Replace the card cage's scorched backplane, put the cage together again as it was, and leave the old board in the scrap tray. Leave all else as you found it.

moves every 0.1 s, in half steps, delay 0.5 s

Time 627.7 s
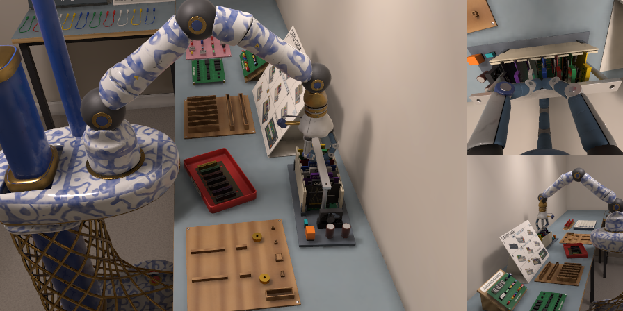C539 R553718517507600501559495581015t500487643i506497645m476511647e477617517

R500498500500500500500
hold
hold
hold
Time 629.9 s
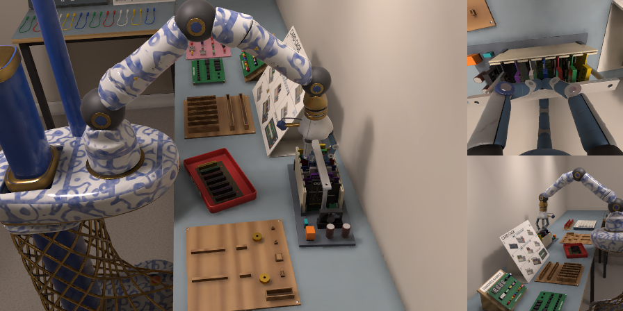C539 R552719516507600505557492582015t500487643i506498645m476511647e477616515

R500500498502500500500
hold
R502500498
hold
hold
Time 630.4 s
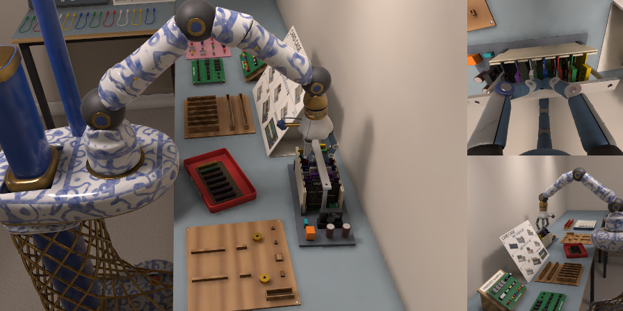C539 R552718516507600505557492582015t500487643i506498645m476511647e477616515

hold
R500500498502500502500
R500502500
R500502500502500500500
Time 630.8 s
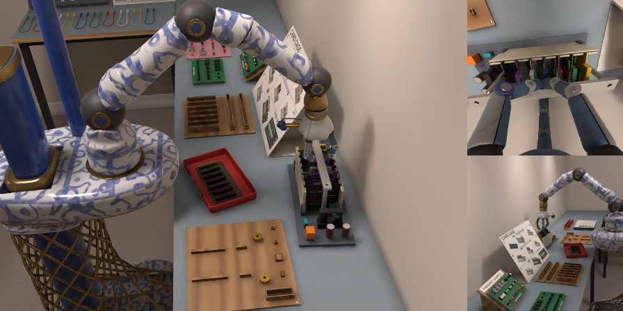C539 R553718516507600506557491581015t500487643i506498645m476511647e477616514

R500504500
R500498500500500500500
hold
hold
Rm516493493
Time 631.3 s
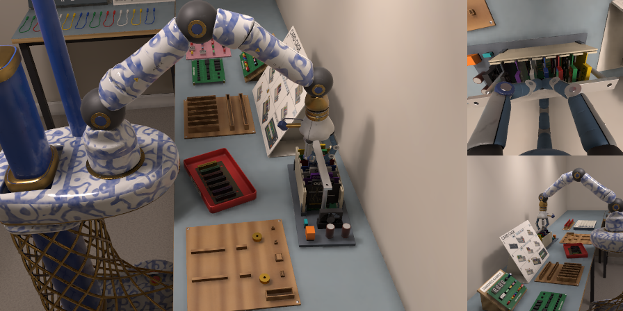C539 R553719515507600507557491581015t500487643i506498645m476511647e478617514

hold
R500500500
R500500502
R499500506500504498500
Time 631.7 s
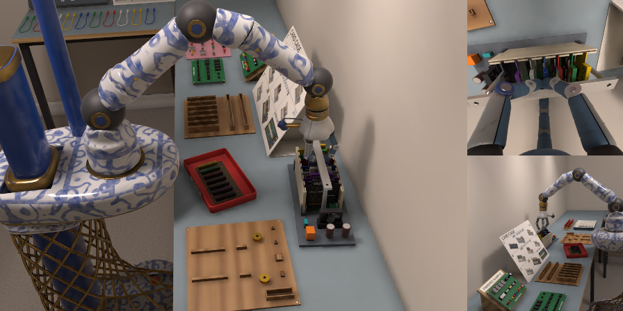C539 R553718516507600507557491581015t500487643i506498645m476511647e478617514

R499500510500506498500
R499498512500508500500
R499498512500506500500
R499500508500504500500
hold
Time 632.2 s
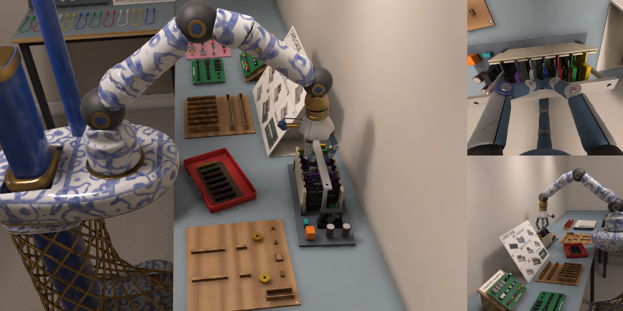C539 R553719516507600507558490581015t500487643i506498645m476511647e478617514

hold
R500500498
R500500498498500500500
R500502500
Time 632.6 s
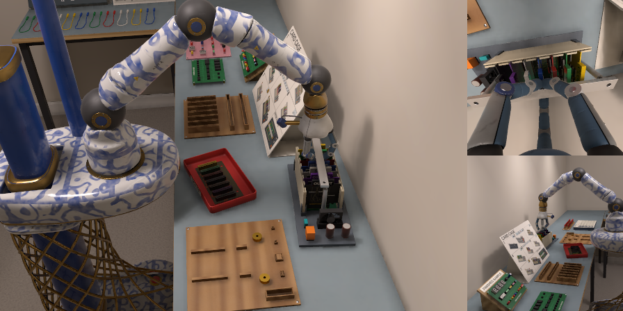C539 R552718518508600506561490578015t500487643i506498645m476511647e477616516

R500502502498500500500
R500504500496500500500
R500506500
R500506502
R500504500
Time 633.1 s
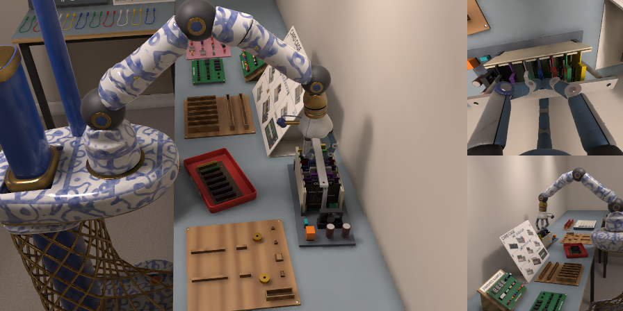C539 R553719518508600505562491578015t500487643i506498645m476511647e477616516

hold
hold
hold
R500498500500498498500
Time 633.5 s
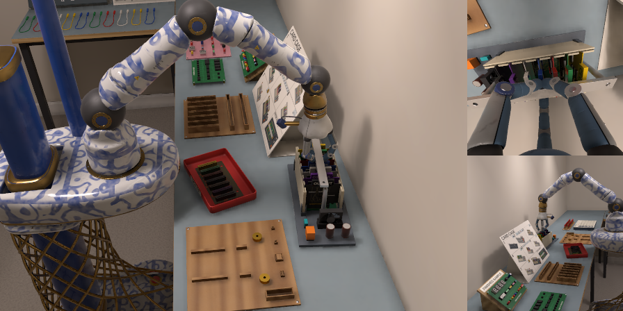C539 R553720518508600504562492578015t500487643i506498645m476511647e478617517

R500498500500496496500
R502498498500496496500
R502498498500496498500
R502500498
R502500498502498500500i485501492m516494494
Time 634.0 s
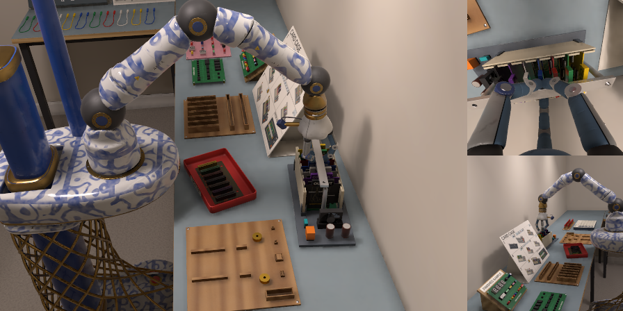C539 R553720518508600504562492578015t500487643i506498645m476511647e478617517

hold
R500500500504500500500
R498500500
Ri485501493
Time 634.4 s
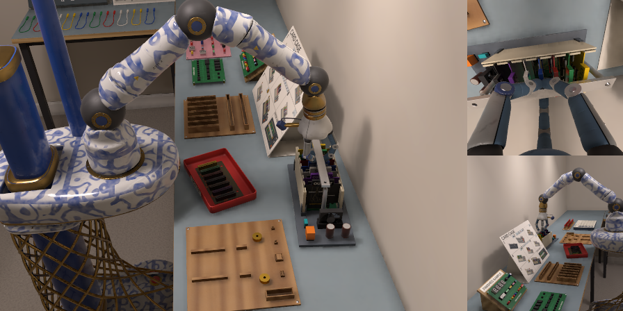C539 R553720518510599504559491580015t500487643i506498645m476511647e477617516

hold
hold
hold
R500498500498502498500
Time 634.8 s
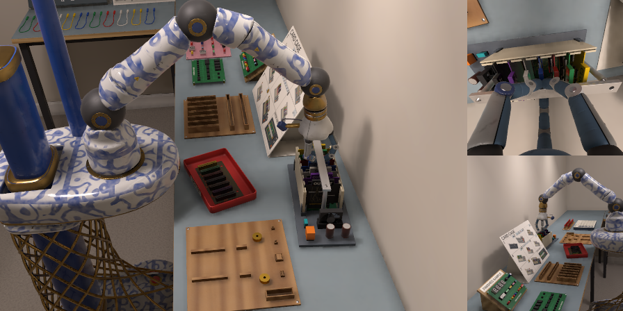C539 R553721518509599506559490580015t500487643i506498645m476512647e478617515

R500500502496502498500
R500500502494500499500
R500500500494500499500
R500500500496500500500
hold
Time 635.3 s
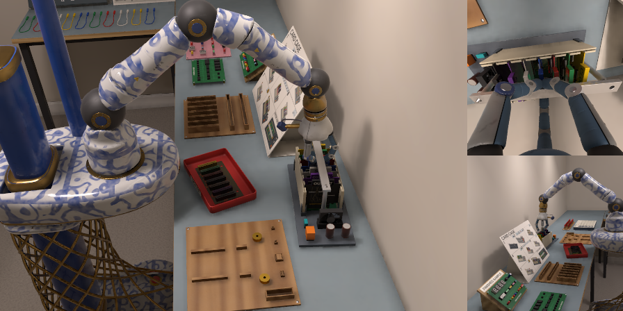C539 R553721518510599506559489580015t500487643i506498645m476512647e478617515

Rm516493493
hold
Rt500502499i490499495m512495496
R500498500t500501500i497500499m503499499
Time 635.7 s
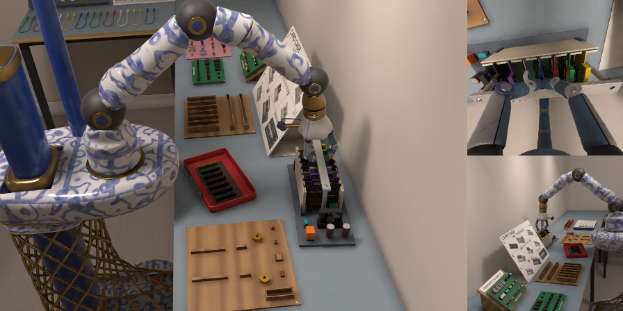C539 R553721518511599502559492580015t500487643i506498645m476512647e477617517

Rt500499500i500501500m499500500
Rt500498500i501501500m499501500
Rt500498500i501501500m499501500
Rt500497500i502502500m499501500
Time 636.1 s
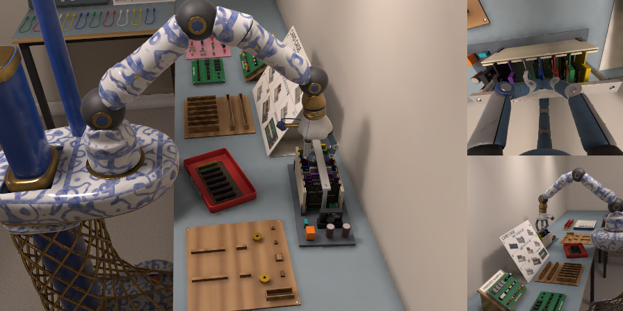C539 R553721518510599502559492580015t500487643i507498645m476512647e477617517

Rt500493501i507506500m496503500
Rt500486502i519515500m492506499
Rt500488502i518515501m494505499
Rt500492502i512511501m498503500
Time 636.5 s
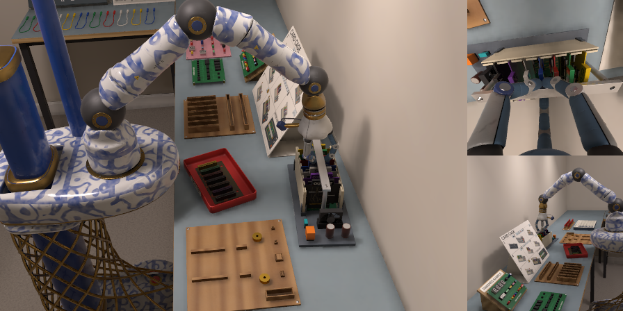C539 R553721518510599502559492580020t500485643i509498645m474513647e477617517

R500492500t500502501i500503501m506497500
R500478500t500503501m510495500
R497466494t500503499i495498499m504498499
R488460477498496502500t500507498i490494497m508496497
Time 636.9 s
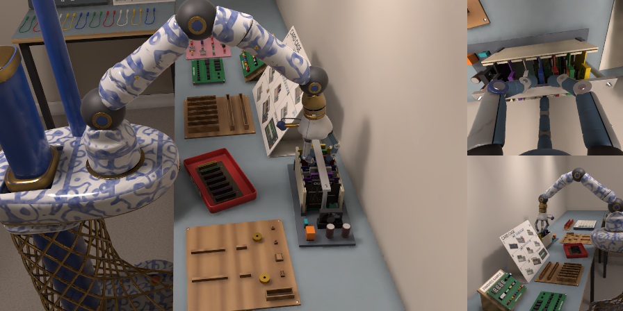C539 R553721518511599502559492580043t500472645i522510645m468518647e477617517

R478464454498494504500t500501500i500500501m503498500
R466478429500492504500t500501500i499500500m503498500
R456492408500490504500t500497501i504502501m500500501
R451504399498490504500t500498501i503501501m500500501
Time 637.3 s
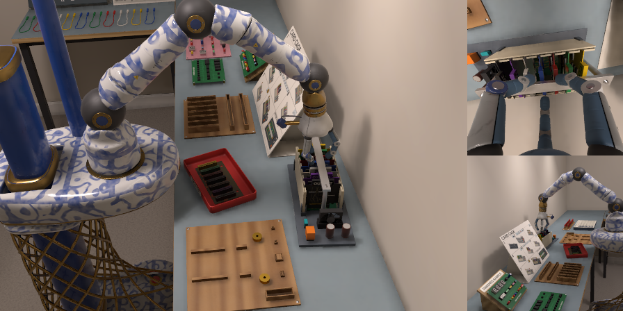C539 R553717518511599502559492580039t500474646i523513646m474515646e476615517

R449512397498492504500
R449518397498492504500
R449524395498492504500
R451526397500492504500
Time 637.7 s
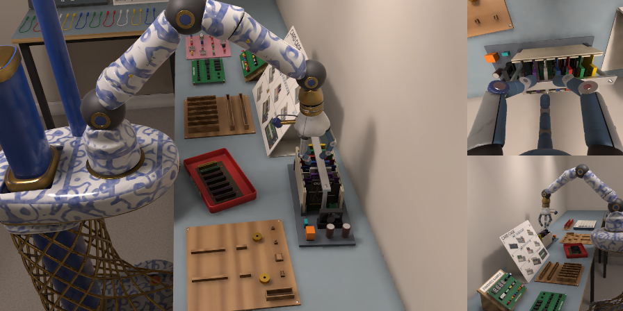C539 R546712504508600502555494583033t500476646i520512646m478513646e471610510

R451530399500492504500
R451534401498492504500
R453536401498492504500
R452538403498492504500e502518452
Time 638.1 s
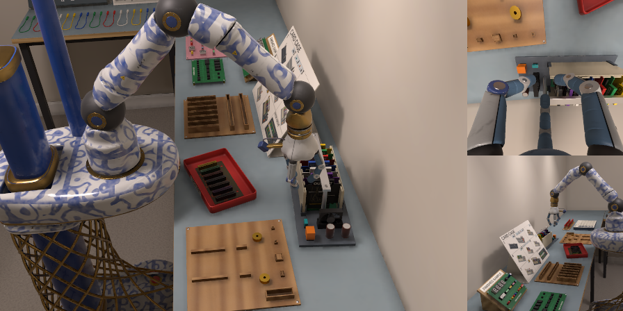C539 R536715482506600501550496587036t500474647i522512647m477513647e468607500

R452544403500492504500e504524450
R454552410500492502500
R459556418498492502500
R470558435498492502500
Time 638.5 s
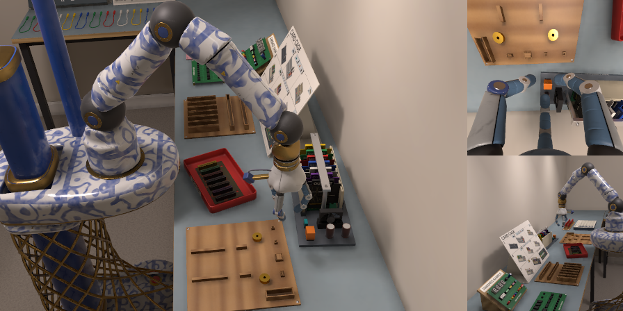C539 R526722462503600501544498590036t500474647i522512647m477513647e467609489

R482556458498492502500
R491544483
R496528496
hold
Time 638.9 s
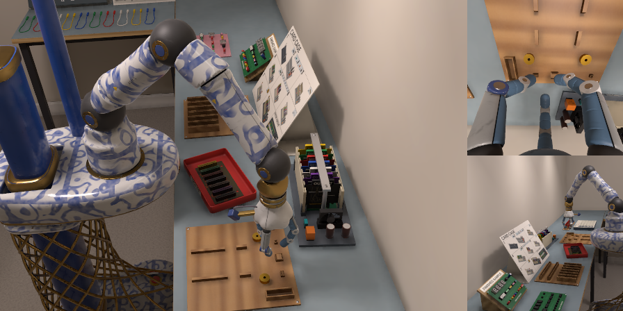C539 R516733442501600501539499592036t500474647i522512647m477513647e468615478

R500504500
hold
hold
R502514500
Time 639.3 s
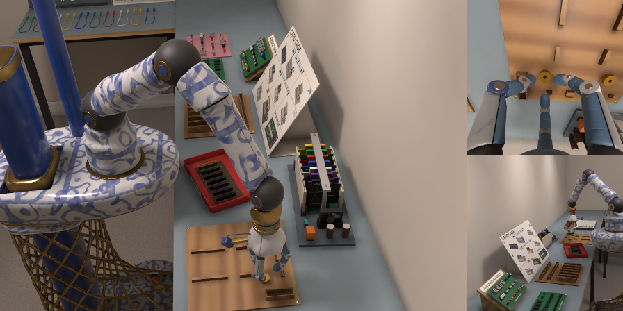C539 R513742437500600500536500593036t500474647i522512647m477513647e470621472

R502530498500502502500t500503500i497499500m503498500
R502534498t500505500i495498500m505497500
R500524500t500505500
R498512502t500505500i495497500m505497500
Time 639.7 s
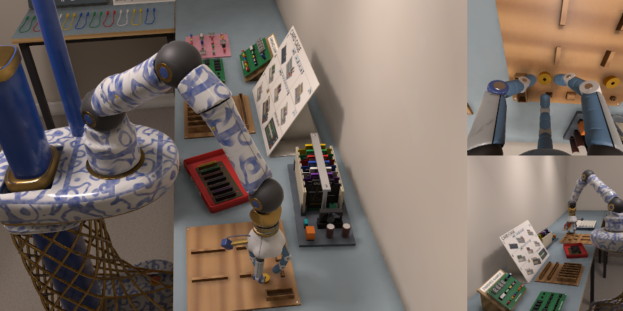C539 R513743437500600500536500593036t500474647i522512647m477513647e470621472

R500504500t500503499i496497498m504498498
Rt500506497i492495496m508495496
R500500500m506497496
Rt500507497i492495496m507496496
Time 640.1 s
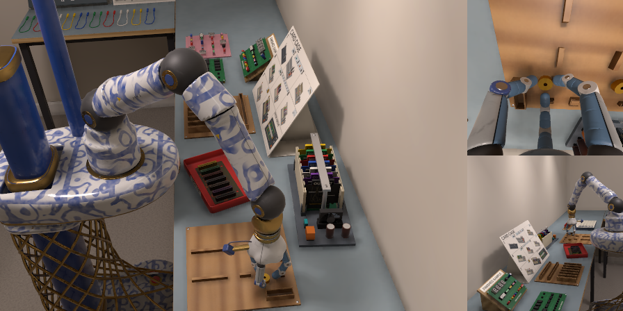C539 R514749437499600500537501593027t500479647i519511647m481511647e473626471

Rt500508497i490494495m508495496
R500496500
R500474500t500507497
R502448502
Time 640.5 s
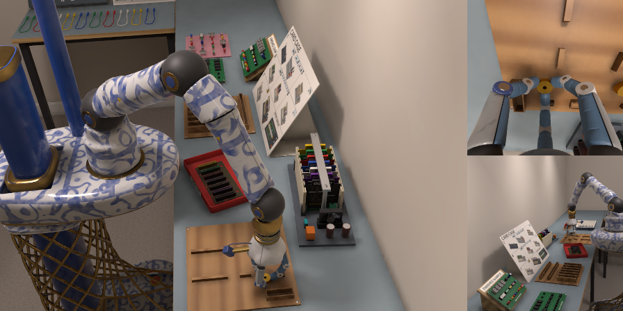C539 R514749437499600500537501593021t500481646i516510646m485509645e473626471

R513424513500496500500
R525412530500492500500
R542414550502490500500t500508496i490493495m508495496
R552424565502490500500t500509496i489492494m510494495
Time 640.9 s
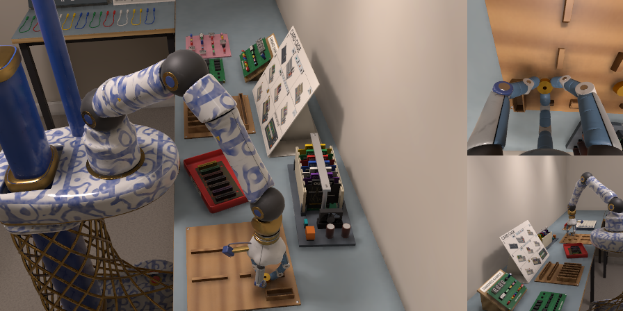C539 R514748437499600500537501593020t500481646i516510646m485509645e472625471

R562436574500488500500t500510495i487491493m512493494
R567442578500488500500t500511495i487491492m512492493
R569450583500488500500m512492494
R571456585502490500500m511492494
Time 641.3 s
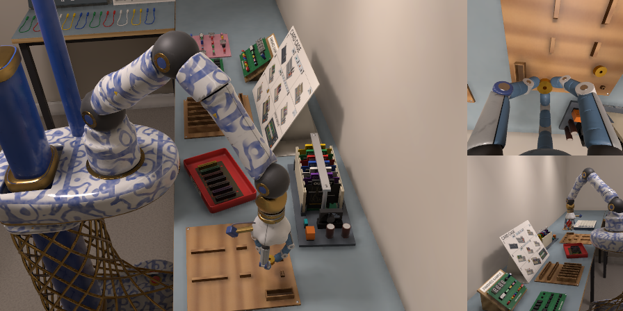C539 R518731443500600500532500595020t500481646i516510646m485509645e468616478

R571462587502490500500
R571468585500488500500e528516543
R571474585500488498500
R569480582500488498500t500509496i490493495m509494495
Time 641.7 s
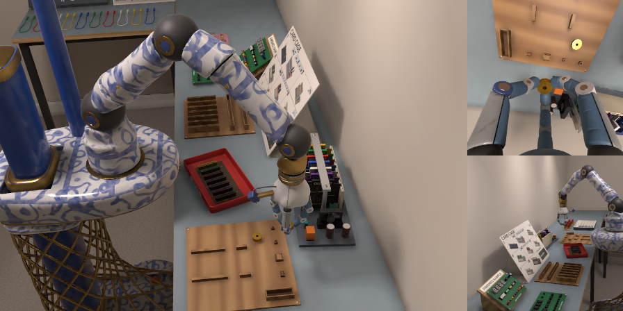C539 R532718459500600500524500597019t500481646i515509645m486508645e470613487

R556494569502488500500t500507497i492494496m507495497
R542506552502490500500
R524514528500494498500t500508496i491494495m507494496
R507516509t500508497i492494496m507495496
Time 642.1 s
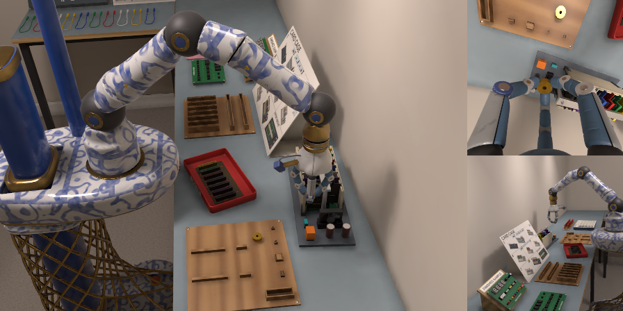C539 R547711477500600500516500599019t500481646i515509645m486508645e475616496

R500510500
hold
hold
hold
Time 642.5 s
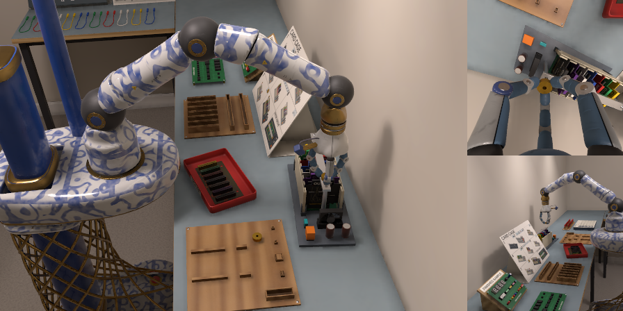C539 R556712488500600500510500600020t500481646i516509646m485508645e481621500

R500510498
R500520500
R500522500
R500516500
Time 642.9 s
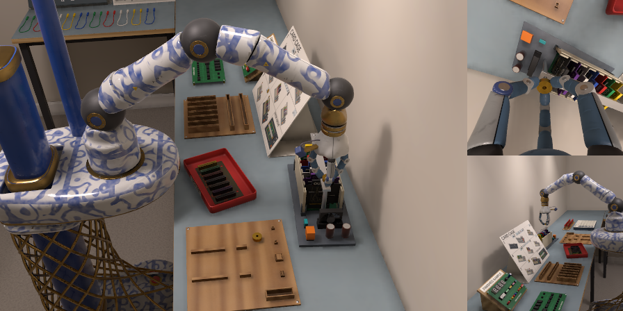C539 R556713488501600500509500600020t500481646i516509646m485508645e481622500

R500508500
hold
Rt500509496i490493495m508493496
Rt500511495i488492494m509492495
Rt500512494i487491492m511492493
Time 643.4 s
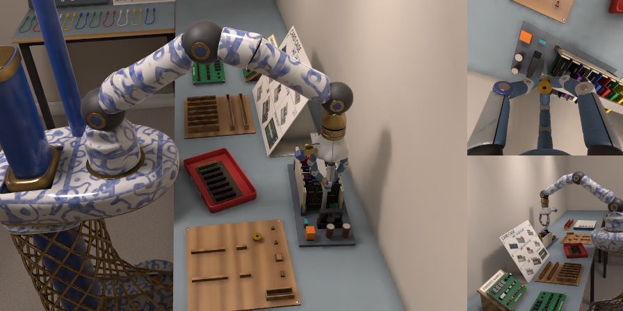C539 R556717488500600500509500600020t500481646i516509646m485508645e482623500

R500502500500508500500
R500502500500522500500m511492494
R500502498500556500500i488491493
R500502500500590500500
R500502500500610500500
R500502500500616500500i487491493m510490494
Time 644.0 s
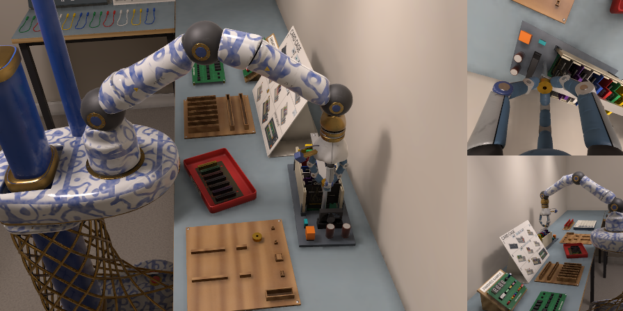C539 R556717488500600500510500600019t500482646i516509645m486508645e482623500

R500502500500616500500
R500502500500616500500
R498502500500616500500
R498502500500614500500
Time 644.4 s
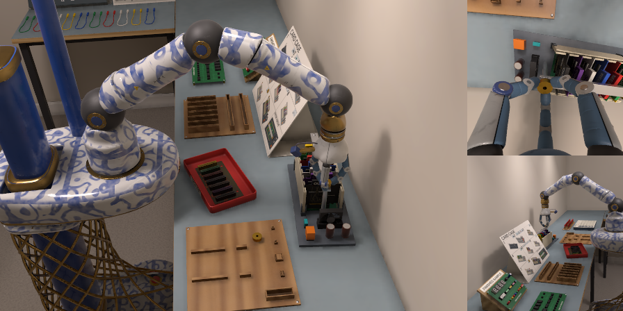C539 R556717488501600500554500584019t500482645i516509645m486509645e483623504

R500502500500614500500e507512533
R500502500500616500500
R500502500500616500500
R500502500500616500500
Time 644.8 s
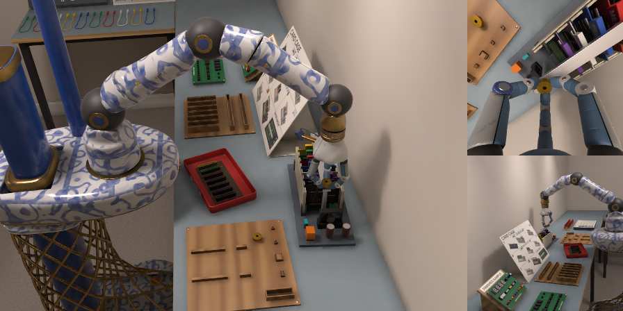C539 R556717488501600500598499518019t500481645i516509645m486508645e484624509

R500502502498614500500
R500502502498616500500
R500502500500614500500
R500502500500614500500
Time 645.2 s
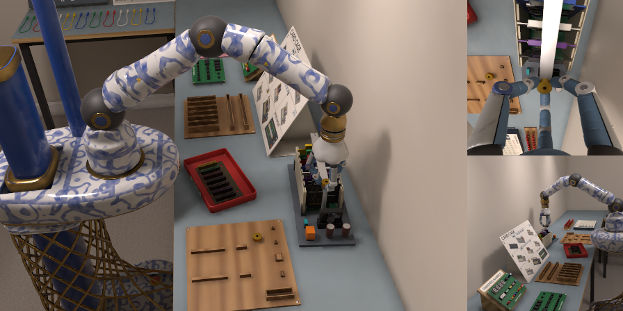C539 R556717488501600500580499440019t500481645i516508645m486508645e485626514

R502502500500616500500
R502502500498616500500i488492494
R502502500498616500500
R502502500500608500500t500509496i491494496m508492495e506520525
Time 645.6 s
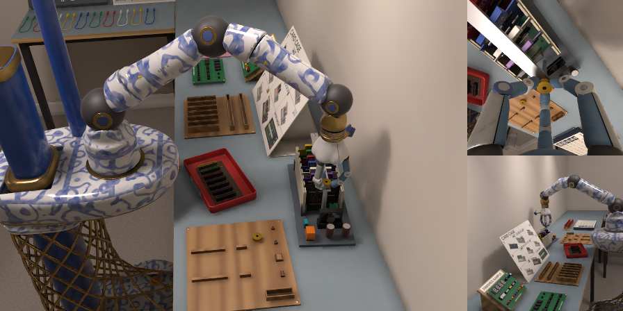C539 R556717488500600499511499401019t500481645i515509645m486508645e486629519

R502502500500572500500t500503499i497498499m503497499
R502502500500534500500t500499500i501500500m500501500
Rt500498500m500501500
Rt500498500i502500499m499500499
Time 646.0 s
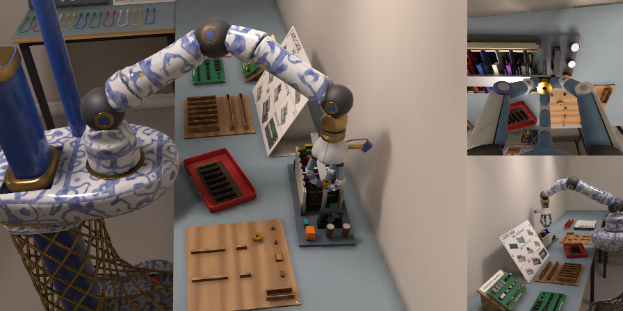C539 R556717488500600500435499424019t500481645i515509645m485508645e487632523

Rt500497500i502500500m498500500
Rt500496500i504502500m497501500
R500500500500496500500t500498500m497501500
R500500500500462500500t500499500
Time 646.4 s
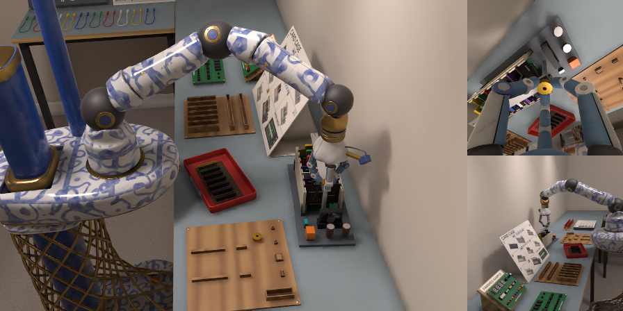C539 R556717488500600500409500459022t500480646i516510646m484510646e488634525

R500498500500420500500t500499500i502501500m497502500
R500498498500394500500t500498501i502501501
R500500500500386500500t500498501i502501501m498502501
R500500500502384500500i502501501
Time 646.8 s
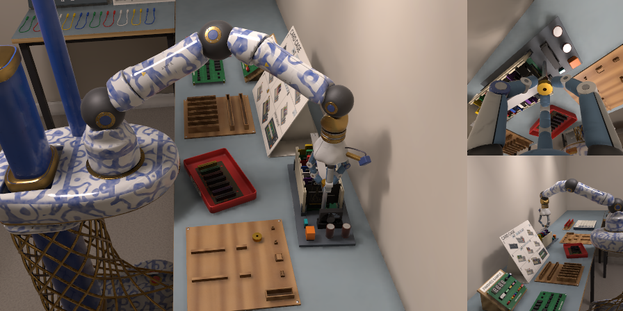C539 R556718488500600500409500459029t500477646i519511645m481510646e488634525

R500500500502386500500t500499500
R500498500500386500500
R500498502500386500500
R498498502502384500500e496490482
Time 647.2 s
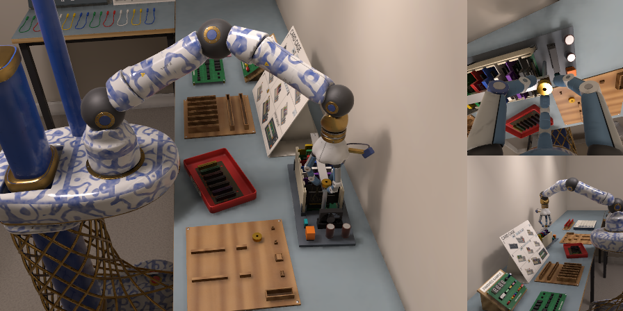C539 R556718488500600500446499416034t500475646i521512646m478512646e487631522

R500500500502384500500
R500500500500384500500
R500498500500386500500
R500498500502386500500
